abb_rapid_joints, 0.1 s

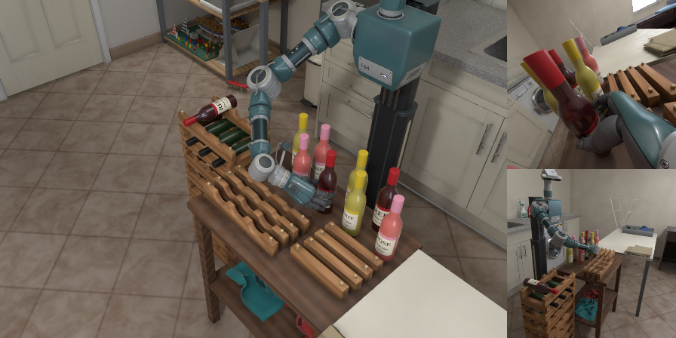R joints 57 19 -87 66 136 -67 -32, 397 109 90, -84 23 -50, 26 97 1, 52, tips 18 12 127, 25 79 126, 3 79 125, -16 72 121, -29 89 109. Torso joints 731. Base. Camera 1256 784 1146, -48 -57 -67, -76 65 -1
MoveAbsJ [56.9,18.9,-87.4,65.7,135.9,-67.3,-32.3], vmax, fine, tool0;
g_MoveTo 52.0;
Set_thumb [18.1,11.6,126.9];
Set_index [24.9,78.7,126.4];
Set_middle [2.8,78.6,125.2];
Set_ring [-16.3,71.6,120.6];
Set_little [-29.1,88.6,109.4];
Set_torso [731.0];
Set_base [0.0,0.0,0.0];

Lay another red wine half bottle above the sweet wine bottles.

MoveAbsJ [56.9,18.8,-87.5,65.7,135.9,-67.3,-32.1], vmax, fine, tool0;
g_MoveTo 37.2;
Set_thumb [17.9,49.5,119.7];
Set_index [24.9,67.7,125.1];
Set_middle [3.3,68.7,123.1];
Set_ring [-14.5,58.3,116.7];
Set_little [-27.7,92.6,107.8];
Set_base [0.0,-0.1,0.0];
